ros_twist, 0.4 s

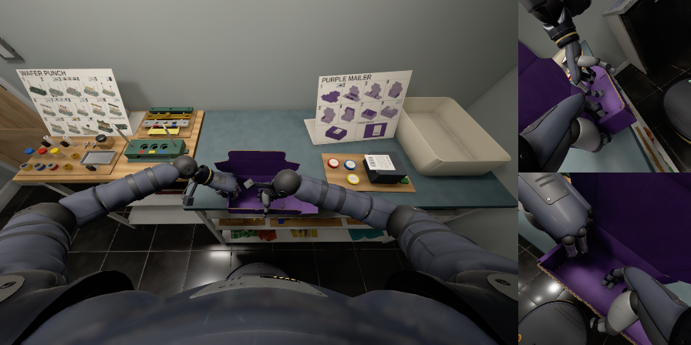R 376 -16 912, -39 16 -91, 92 16 -37, 63, tips 15 8 125, 24 86 125, 6 86 125, -9 40 66, -21 39 59. L 415 110 913, 2 -6 -100, -1 100 -6, 6, tips 13 -34 124, 23 -56 124, 6 -55 123, -10 -44 55, -22 -42 51. Base. Head 0 57. Camera 113 0 1548, 55 0 -84, 0 -100 0

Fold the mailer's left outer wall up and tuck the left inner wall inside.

right_twist: {linear: {x: 0.000, y: 0.000, z: 0.000}, angular: {x: 0.00, y: 0.00, z: 0.00}}
right_gripper: {position: 0.074}
right_thumb: {thumb_x: 0.002, thumb_y: -0.003, thumb_z: -0.001}
right_index: {index_x: 0.000, index_y: 0.000, index_z: 0.000}
right_middle: {middle_x: 0.000, middle_y: 0.000, middle_z: 0.000}
right_ring: {ring_x: 0.000, ring_y: 0.000, ring_z: 0.000}
right_little: {little_x: 0.000, little_y: 0.000, little_z: 0.000}
left_twist: {linear: {x: -0.001, y: -0.004, z: -0.020}, angular: {x: 0.00, y: 0.00, z: 0.00}}
left_gripper: {position: 0.000}
left_thumb: {thumb_x: 0.003, thumb_y: -0.001, thumb_z: 0.000}
left_index: {index_x: 0.000, index_y: 0.000, index_z: 0.000}
left_middle: {middle_x: 0.000, middle_y: 0.000, middle_z: 0.000}
left_ring: {ring_x: 0.000, ring_y: 0.000, ring_z: 0.000}
left_little: {little_x: 0.000, little_y: 0.000, little_z: 0.000}
cmd_vel: {linear: {x: 0.000, y: 0.000}, angular: {z: 0.000}}
head: {pan: 0.00, tilt: 0.00}
